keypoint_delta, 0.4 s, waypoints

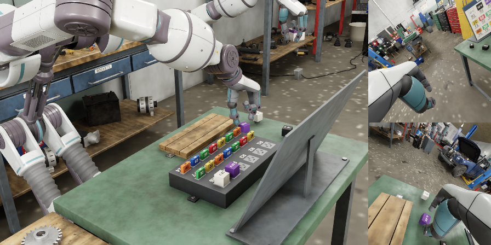R 168 558 1234, 0 100 -1, 81 0 58, 25, tips 22 27 153, 22 89 155, 9 55 92. L 409 401 1639, 0 100 -1, -78 1 62, 8, tips 21 -38 153, 24 -78 155, 9 -55 92. Base. Camera 620, -2 42 91, 100 5 0

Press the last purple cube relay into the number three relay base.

R502523500506500504499500498t500501499i500500500m500500500 L501501500503499496496499502t500500499i500500500m500500499 B500500500
